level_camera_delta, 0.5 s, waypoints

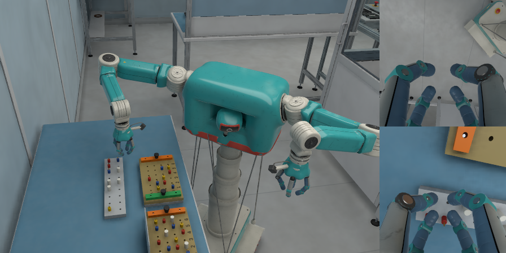R -250 956 1206, 1 100 0, -38 0 -93, 22, tips 0 -18 123, 18 0 123, 0 18 123, -17 0 123. L 358 802 833, 0 100 -1, -89 0 46, 32, tips 0 22 123, 22 0 123, 0 -23 124, -23 0 123. Base. Camera 1045, 2 56 83, 100 -4 0

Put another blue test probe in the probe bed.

R464518510500500500499t500500500i500500500m500500500r500500500 L500500500500500500501t500500500i500500500m500500500r500500500 B500500500
